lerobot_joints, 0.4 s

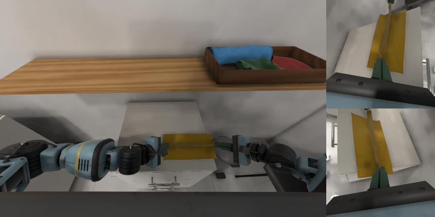R joints 25 76 -34 124 -107 22 -70, 405 -268 804, 48 60 -65, 81 -1 59, 2. L joints 77 34 -93 125 11 -54 4, 398 -14 806, 48 -59 -65, -80 0 -59, 2. Torso joints 418. Base. Head 0 49. Camera 185 0 1323, 66 0 -75, 0 -100 0
{"right_j1.pos": 24.6, "right_j2.pos": 76.2, "right_j3.pos": -34.4, "right_j4.pos": 123.9, "right_j5.pos": -107.3, "right_j6.pos": 21.8, "right_j7.pos": -70.0, "right_grip.pos": 2, "left_j1.pos": 77.2, "left_j2.pos": 34.4, "left_j3.pos": -93.4, "left_j4.pos": 125.3, "left_j5.pos": 11.1, "left_j6.pos": -54.2, "left_j7.pos": 3.9, "left_grip.pos": 2, "t1.pos": 418.5, "forward.pos": 0.0, "left.pos": 0.0, "turn_left.pos": 0.0, "pan.pos": 0.1, "tilt.pos": 48.8}

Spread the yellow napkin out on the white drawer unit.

{"right_j1.pos": 20.0, "right_j2.pos": 76.9, "right_j3.pos": -35.0, "right_j4.pos": 124.2, "right_j5.pos": -111.7, "right_j6.pos": 17.4, "right_j7.pos": -68.6, "right_grip.pos": 3, "left_j1.pos": 73.4, "left_j2.pos": 32.8, "left_j3.pos": -94.7, "left_j4.pos": 125.9, "left_j5.pos": 6.7, "left_j6.pos": -58.9, "left_j7.pos": 5.0, "left_grip.pos": 3, "t1.pos": 418.5, "forward.pos": -0.1, "left.pos": 0.0, "turn_left.pos": 0.0, "pan.pos": 0.1, "tilt.pos": 48.7}
